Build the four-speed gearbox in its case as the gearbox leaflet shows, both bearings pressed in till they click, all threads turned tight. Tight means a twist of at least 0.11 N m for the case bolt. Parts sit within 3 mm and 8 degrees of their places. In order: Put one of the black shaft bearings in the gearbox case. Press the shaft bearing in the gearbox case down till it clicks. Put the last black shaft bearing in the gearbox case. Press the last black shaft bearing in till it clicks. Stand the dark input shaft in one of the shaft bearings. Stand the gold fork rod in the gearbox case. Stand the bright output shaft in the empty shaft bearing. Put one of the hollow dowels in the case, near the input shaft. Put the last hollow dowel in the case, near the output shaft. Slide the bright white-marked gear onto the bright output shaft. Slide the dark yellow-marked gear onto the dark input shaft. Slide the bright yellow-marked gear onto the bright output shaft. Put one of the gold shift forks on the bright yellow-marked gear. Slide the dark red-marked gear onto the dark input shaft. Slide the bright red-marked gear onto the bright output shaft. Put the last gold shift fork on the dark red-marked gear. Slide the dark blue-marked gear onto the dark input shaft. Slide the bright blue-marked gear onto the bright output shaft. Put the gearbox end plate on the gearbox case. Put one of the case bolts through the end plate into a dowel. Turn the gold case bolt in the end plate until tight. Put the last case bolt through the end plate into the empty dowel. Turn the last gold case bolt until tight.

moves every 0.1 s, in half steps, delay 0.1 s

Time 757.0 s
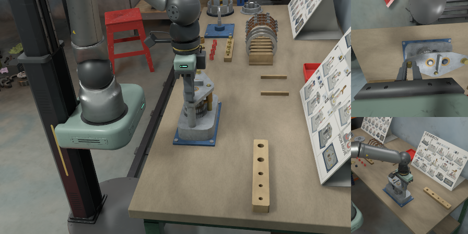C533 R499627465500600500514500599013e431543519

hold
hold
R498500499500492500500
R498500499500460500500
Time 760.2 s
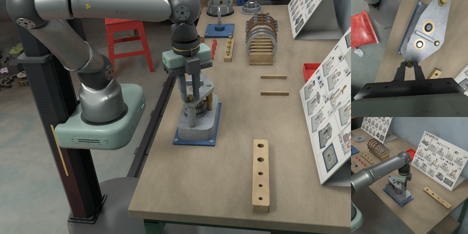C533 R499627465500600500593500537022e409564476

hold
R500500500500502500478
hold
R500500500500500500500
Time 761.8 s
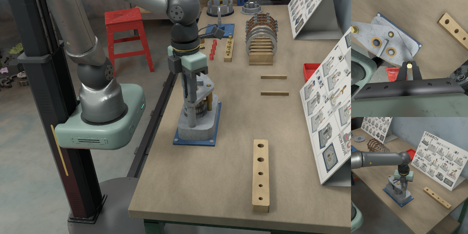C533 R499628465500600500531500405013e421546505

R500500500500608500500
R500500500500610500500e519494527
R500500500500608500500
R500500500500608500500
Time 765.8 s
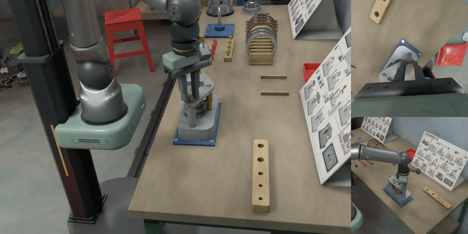C533 R499628465500600500428500431022e427544514

R500500500500392500500
R499500502500390500500e481508473
R500500500500390500500
R499500497500392500500
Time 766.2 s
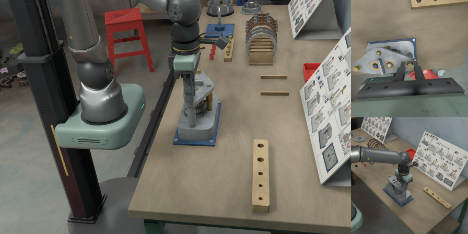C533 R499628465500600500503500400022e423545508

R502502501500392500500e471516451
R500502500500392500500
R500500500500392500500
R502500501500392500500e467534433
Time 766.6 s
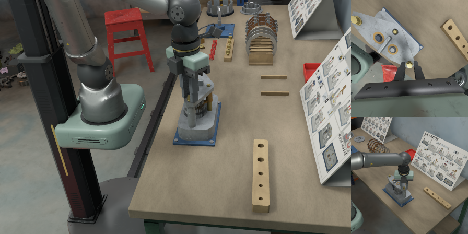C533 R499628465500600500576500436022e416550497

R500500500500392500500
R500500500500392500500
R500500500500400500500
R500502500500414500500
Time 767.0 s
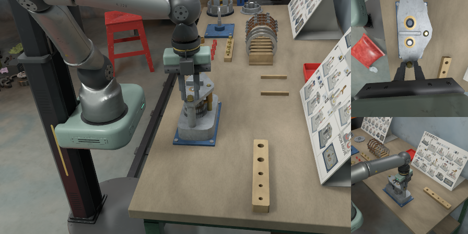C533 R499628465500600500599500511022e411559482

R500500500500440500500
R500500500500474500500
hold
hold
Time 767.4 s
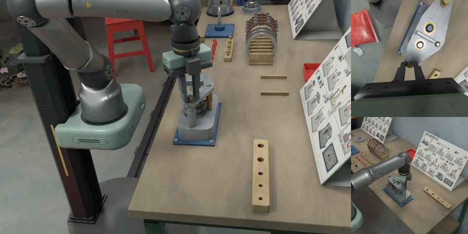C533 R499628465500600500593500538022e409563477

R500500500500500500478
hold
hold
hold
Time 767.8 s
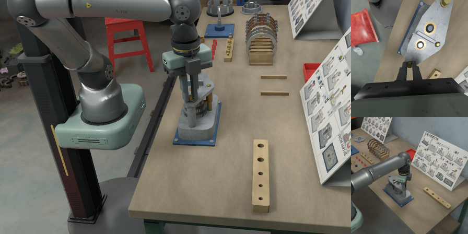C533 R499628465500600500593500538013e409563477

R500500500500508500500
R500500500500540500500
R500500500500574500500
R500500500500596500500
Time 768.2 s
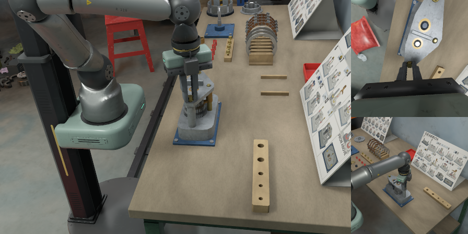C533 R499628465500600500600500509013e411559482

R500500500500606500500
R500500500500608500500
R500500500500608500500
R500500500499608502500e533470563
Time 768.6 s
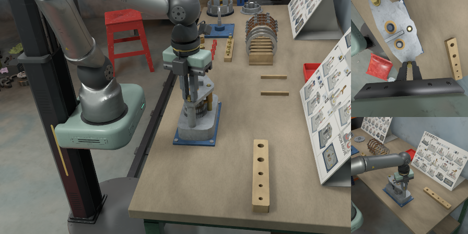C533 R499628465500600500574500433013e416550497

R500500500499608502500
R500500500500608500500
R500500500500608500500
R500500500500608500500e521492531
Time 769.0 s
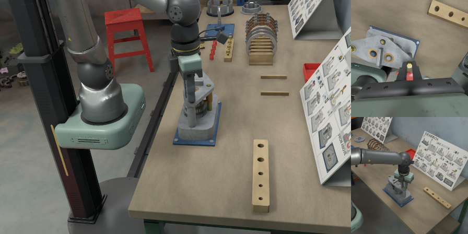C533 R499628465500600500500500400013e424545510

R500500500500608500500
R500500500500608500500
R500500500500608500500
R500500500500610500500
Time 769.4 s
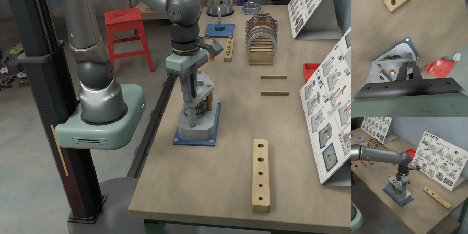C533 R499628465500600500426500433013e427544515

R500500500500608500500
R500500500500608500500e503500502
R500500500500610500500
R500500500500608500500
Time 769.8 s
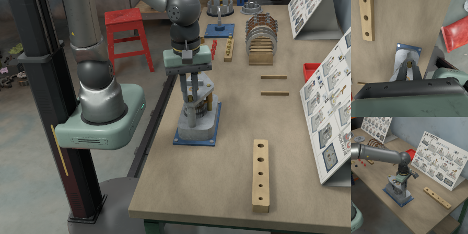C533 R499628465500600500401500511013e429544516

R500500500500608500500
R500502500500608500500
R500502500500608500500
R500502500500610500500
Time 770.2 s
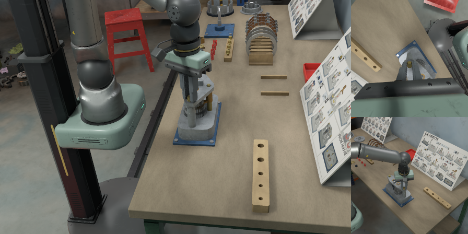C533 R499628465500600500440500580013e430543518

R500502500500608500500
R500502500500594500500
R500502500500576500500e498500496
R500502500500542500500
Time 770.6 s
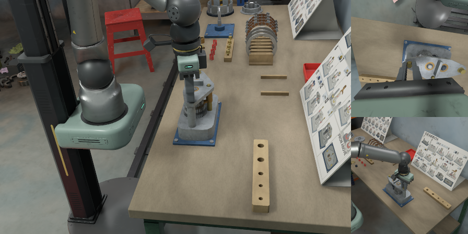C533 R499628465500600500508500600013e431543519

R500500500500514500500
hold
hold
R500500500500500500510
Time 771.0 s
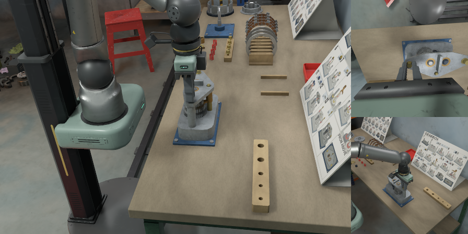C533 R499628465500600500514500599013e431543518

R500500500500500500509
hold
hold
R500500500500492500500
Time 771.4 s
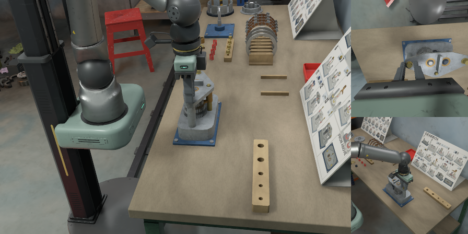C533 R499628465500600500514500599022e431543518

R500500500500460500500
R500500500500426500500
R500502500500404500500
R500502500500394500500
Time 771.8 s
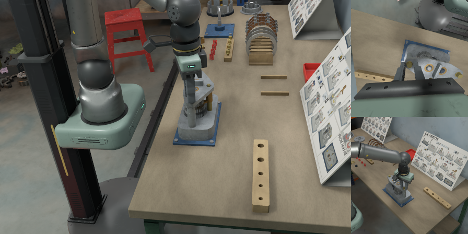C533 R499628465500600500465500594022e431543518

R500500500500392500500
R500500500500392500500e492502491
R500500500500390500500
R498500499500392500500
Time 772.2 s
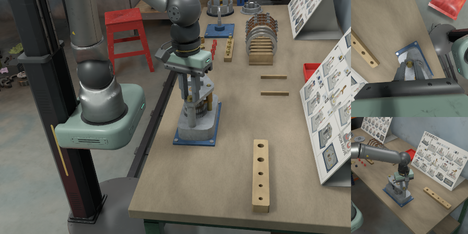C533 R499628465500600500407500537022e429544517

R501500503500392500500
R500500500502392501500
R500500500502390501500e491502483
R500500500500390500500
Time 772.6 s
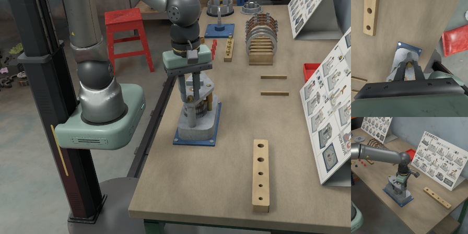C533 R499628465500600500410500456022e428544515

R500500500500392500500e487502486
R502500501500392500500
R498500499500392500500e483506478
R500500500500392500500
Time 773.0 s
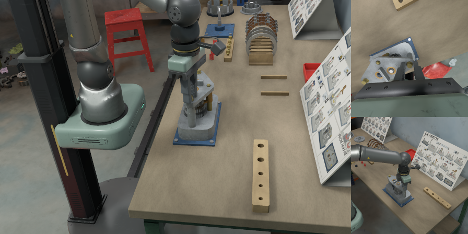C533 R499628465500600500472500404022e425545511

R500500500500392500500
R500500500500390500500e475512460
R500500500500390500500
R501500498500392500500e467522442
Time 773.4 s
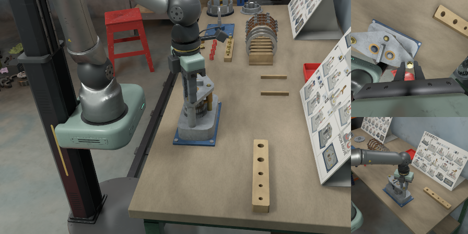C533 R499628465500600500553500415022e420547503

R502500501500392500500
R498500499500392500500
R500500500500392500500
R500502500500394500500
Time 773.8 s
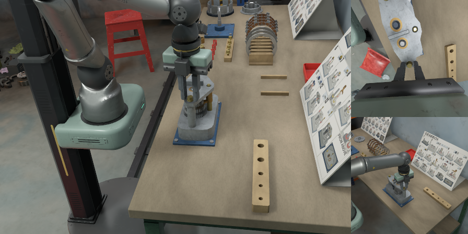C533 R499628465500600500598500482022e413554488

R500502500500406500500
R499500502500426500500
R500500500500458500500
hold
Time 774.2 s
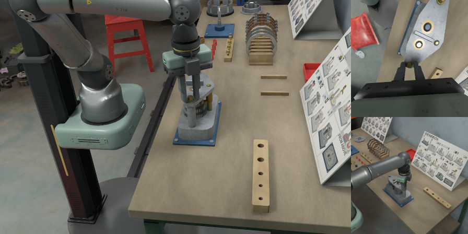C533 R499628465500600500593500537022e410561479

R502500501500498500500
R500500500500500500478
hold
hold
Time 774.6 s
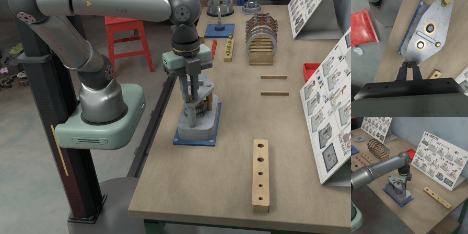C533 R499628465500600500593500538013e410561478

hold
R500500500500506500500
R500500500500540500500
R500500500500576500500
R500500500500596500500
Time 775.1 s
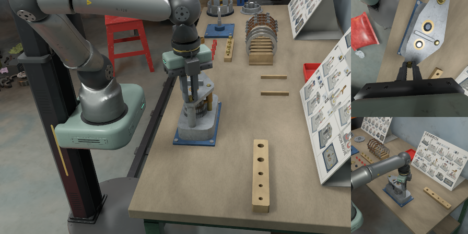C533 R499628465500600500599500517013e411557484

R500500500500604500500
R500500500500608500500
R500500500500608500500e530468564
R500500500499608502500
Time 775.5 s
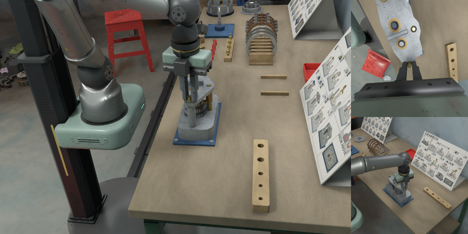C533 R499628465500600500581500441013e417549498

R500500500499608502500
R500500500499608502500
R500500500500608500500e525488537
R500500500500608500500
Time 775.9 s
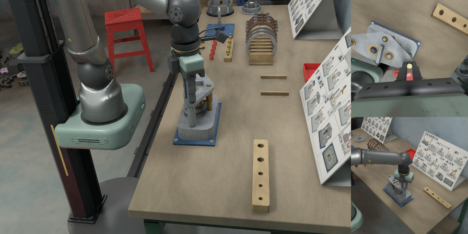C533 R499628465500600500510500401013e424545510

R500500500500608500500
R500500500500608500500
R500500500500608500500
R500500500500608500500e508500507
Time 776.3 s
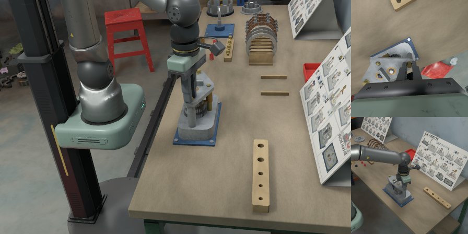C533 R499628465500600500433500426013e428544515

R500500500500610500500
R500500500500610500500
R500500500500608500500
R500500500500608500500
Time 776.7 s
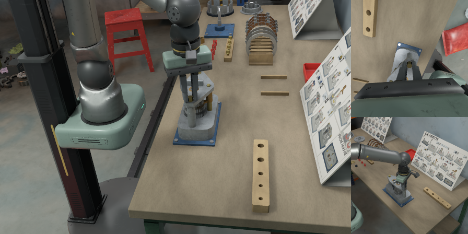C533 R499628465500600500400500500013e429544517

R500500500500608500500
R500500500500608500500
R500500500500610500500e501500498
R500500500500610500500
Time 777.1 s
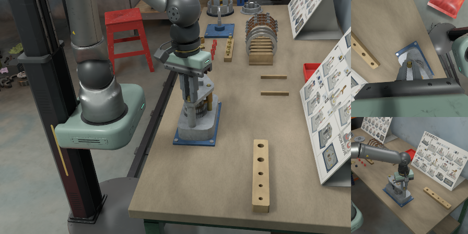C533 R499628465500600500433500574013e430543518

R500500500500606500500
R500500500500594500500
R500500500500576500500
R500500500500544500500
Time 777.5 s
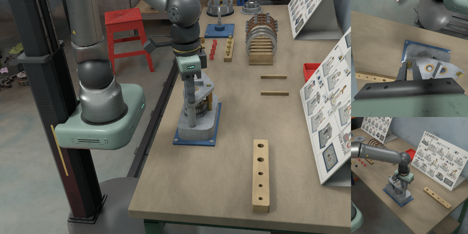C533 R499628465500600500502500600013e431543519

hold
hold
hold
R500500500500500500510
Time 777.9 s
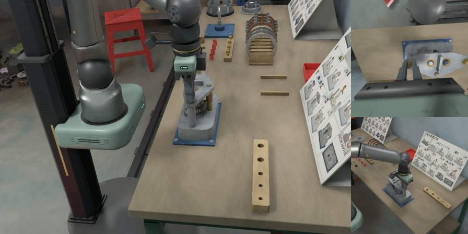C533 R499628465500600500514500599013e431543519

R500500500500500500509
hold
hold
R500500500500478500500
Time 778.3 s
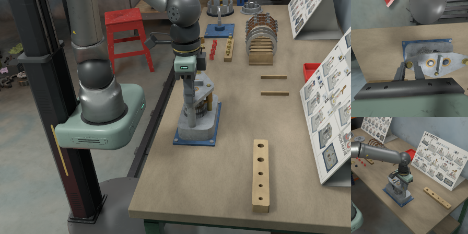C533 R499628465500600500514500599022e431543519

R500500500500442500500
R500500500500414500500
R500500500500398500500e493502492
R500500500500392500500
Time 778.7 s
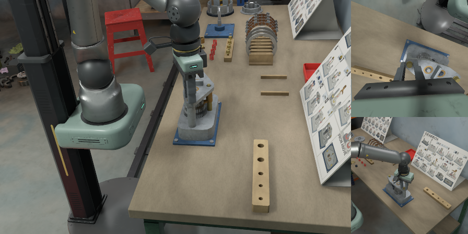C533 R499628465500600500456500590022e430543518

R500500500500392500500
R501500503500390500500
R500500500502392501500
R498500499500392500500e494502487
